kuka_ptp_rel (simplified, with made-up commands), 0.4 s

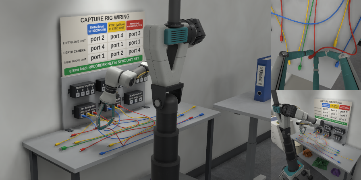R joints 59 21 -105 125 37 -81 -53, 359 105 93, 19 18 -96, -95 30 -13, 4, tips 0 -14 198, 3 4 196, -6 4 197. Torso joints 486. Base. Camera -1193 1428 843, 68 -69 -26, -71 -70 1

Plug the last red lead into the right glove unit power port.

PTP_REL {A1 0.34, A2 12.32, A3 0.85, A4 3.76, A5 -0.81, A6 2.61, A7 2.28}
GRIP(15.3)
SET_middle({middle_x 0.7, middle_y -1.3, middle_z 0.0})
SET_torso({t1 0.9})
